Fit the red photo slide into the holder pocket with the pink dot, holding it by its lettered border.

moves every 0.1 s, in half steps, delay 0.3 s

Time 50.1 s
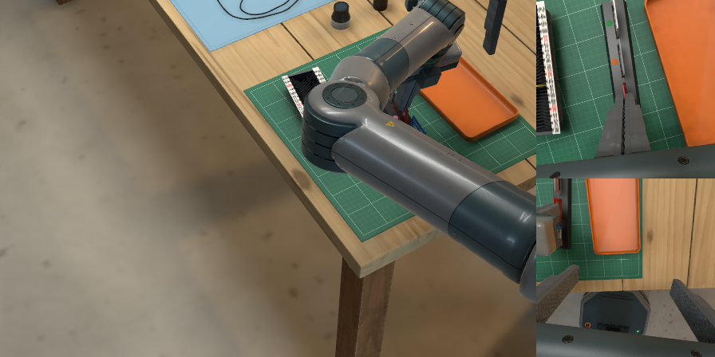C551 R605766534500600500594500535128e688715522 L557809538490597524592500538001e523725449

L501500499500500500521
hold
hold
hold
L503494497500500500508
L503478497
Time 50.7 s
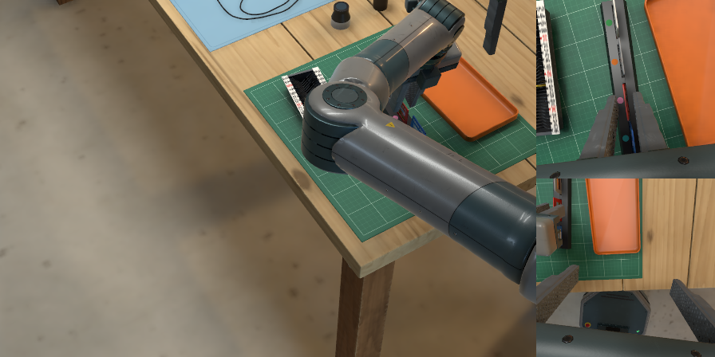C551 R605766534500600500594500535128e688715522 L557810538490597524592500538022e523725449

L501458499500500500536
L503432500e497458500
L503410500501500501540e497452500
L503390500501500501540e497440503
L503382497500500500532
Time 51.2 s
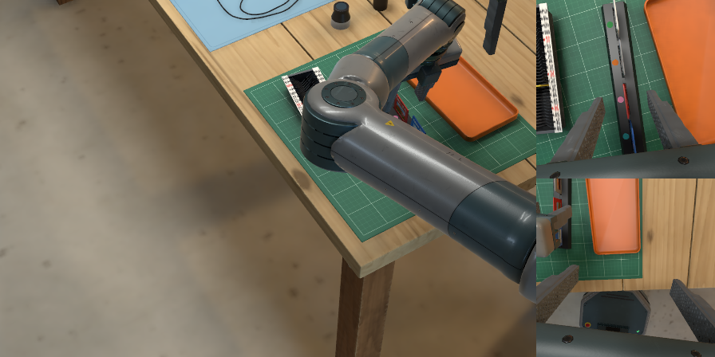C551 R605766534500600500594500535128e688715522 L557805538490597524592500538066e523723448

L503394497
L503414497
L501446499
L501472499
hold
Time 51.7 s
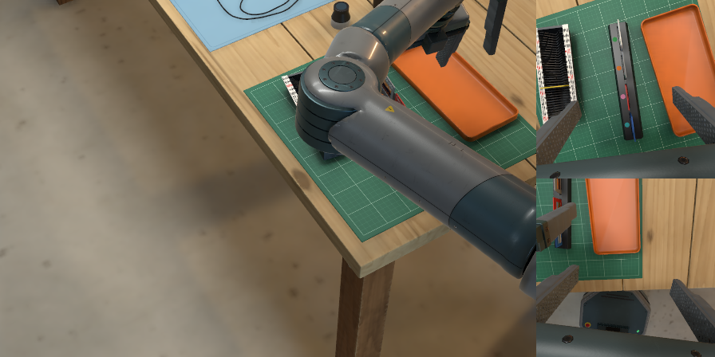C551 R605766534500600500594500535128e688715522 L557785538490596525592500538127e521712447

hold
hold
hold
hold
hold
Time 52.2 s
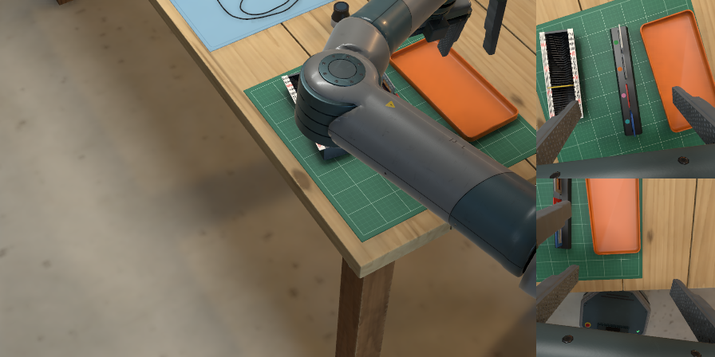C551 R605766534500600500594500535128e688715522 L557782538490597524592500538127e521710447

hold
hold
hold
hold
hold
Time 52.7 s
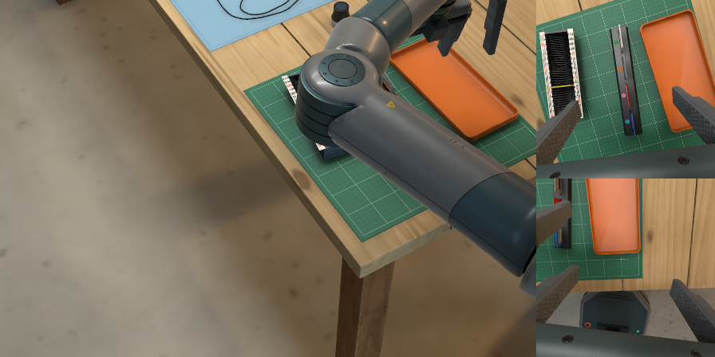C551 R605766534500600500594500535128e688715522 L557782538490597524592500538127e521710447

done
